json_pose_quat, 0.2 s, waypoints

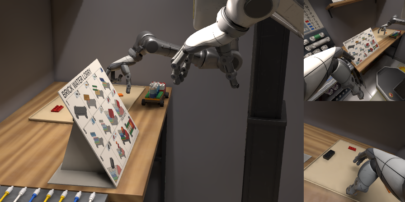R 488 -185 93, -2 30 -95, 100 4 0, 83, tips 10 1 134, 25 101 135, 7 100 135, -11 43 71. L 30 500 345, -7 -33 -94, -98 19 0, 104, tips 9 10 133, 25 -112 135, 6 -113 135, -11 -113 131. Base. Camera -87 1430 578, 24 -92 -30, -97 -26 2
{"right": {"position": [0.488, -0.185, 0.093], "rotation": [0.112, -0.684, -0.713, -0.105], "gripper": 0.083, "thumb": [0.010, 0.001, 0.134], "index": [0.025, 0.101, 0.135], "middle": [0.007, 0.100, 0.135], "ring": [-0.011, 0.043, 0.071]}, "left": {"position": [0.030, 0.500, 0.345], "rotation": [0.134, 0.626, -0.761, 0.108], "gripper": 0.104, "thumb": [0.009, 0.010, 0.133], "index": [0.025, -0.112, 0.135], "middle": [0.006, -0.113, 0.135], "ring": [-0.011, -0.113, 0.131]}, "base": [0.000, 0.000, 0.000]}

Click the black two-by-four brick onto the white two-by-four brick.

{"right": {"position": [0.516, -0.126, 0.083], "rotation": [0.118, -0.687, -0.708, -0.113], "thumb": [0.011, 0.002, 0.134]}}
